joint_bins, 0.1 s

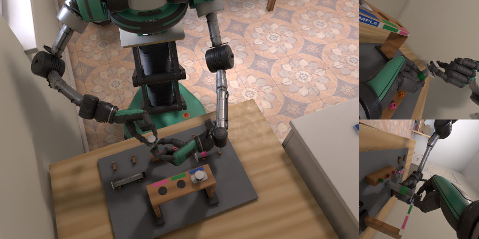R joints 49 45 -40 101 103 -45 -121, 587 -67 177, 81 44 -38, -48 88 -1, 5, tips 15 33 123, 15 61 125, 6 45 63, -10 43 56, -21 39 53. L joints 56 7 -29 46 110 -69 -5, 588 -55 121, -52 -84 -14, -85 53 -2, 7, tips 16 -34 124, 15 -67 125, 6 -44 66, -10 -41 59, -20 -38 54. Torso joints 230. Base. Camera 1027 -22 1000, -52 6 -85, 17 98 -3

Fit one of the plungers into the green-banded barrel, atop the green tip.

128 128 128 128 128 128 127 0 128 128 128 128 128 128 128 128 128 128 128 128 128 128 128 128 128 128 128 128 128 128 0 128 128 128 128 128 128 128 128 128 128 128 128 128 128 128 128 128 128 128
